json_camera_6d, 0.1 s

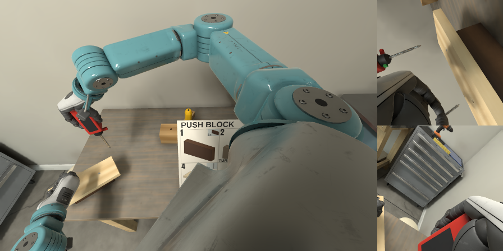R -310 -3 462, -6 62 78, -98 -18 6, 29, tips -9 24 120, 23 62 124, 7 73 126. L -427 186 489, -83 -2 56, -38 75 -54, 0, tips 18 -39 106, 19 -52 108, 6 -45 64. Base. Head -55 49. Camera 627, 0 -65 -76
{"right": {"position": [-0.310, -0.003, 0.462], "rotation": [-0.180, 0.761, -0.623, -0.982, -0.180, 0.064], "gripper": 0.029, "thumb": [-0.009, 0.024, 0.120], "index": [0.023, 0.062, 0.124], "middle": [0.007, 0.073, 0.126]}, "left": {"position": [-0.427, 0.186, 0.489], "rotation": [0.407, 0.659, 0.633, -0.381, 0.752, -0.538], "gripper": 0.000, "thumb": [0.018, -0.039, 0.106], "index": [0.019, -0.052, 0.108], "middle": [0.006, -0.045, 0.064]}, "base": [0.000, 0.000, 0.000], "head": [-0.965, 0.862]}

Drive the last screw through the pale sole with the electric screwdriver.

{"right": {"position": [-0.310, -0.003, 0.461], "rotation": [-0.180, 0.762, -0.622, -0.982, -0.180, 0.064], "gripper": 0.014, "thumb": [0.014, 0.071, 0.100], "index": [0.020, 0.037, 0.112], "middle": [0.005, 0.052, 0.118]}, "left": {"position": [-0.424, 0.186, 0.487], "rotation": [0.289, 0.646, 0.706, -0.392, 0.753, -0.528], "gripper": 0.000, "thumb": [0.019, -0.041, 0.106], "index": [0.020, -0.049, 0.105], "middle": [0.006, -0.045, 0.064]}, "base": [0.000, 0.000, 0.000], "head": [-0.965, 0.862]}
